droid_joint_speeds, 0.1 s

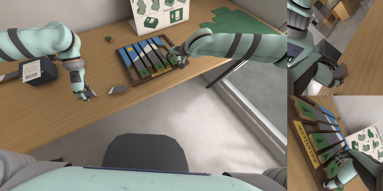R joints 92 62 -84 107 71 -58 51, 592 -138 830, 15 -19 -97, 76 65 -1, 55, tips 12 4 105, 20 72 105, 6 72 106. L joints 89 82 -78 119 163 -112 -77, 358 256 868, 0 0 -100, 98 21 0, 25, tips 12 -21 105, 21 -58 106, 5 -59 105. Torso joints 152. Base. Camera 193 4 1238, 41 3 -91, 5 -100 -1

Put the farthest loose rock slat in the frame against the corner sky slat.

[0.20, 0.09, 0.06, 0.06, 0.33, -0.15, -0.07, 0.31, -0.001, 0.031, 0.000, 0.000, 0.000, 0.000, 0.000, 0.000, 0.000, -0.30, 0.43, 0.16, 0.09, -0.25, 1.06, 0.42, 0.87, 0.000, 0.000, 0.000, 0.000, 0.000, 0.000, 0.000, 0.000, 0.000, 0.000, 0.000, 0.000, 0.00]
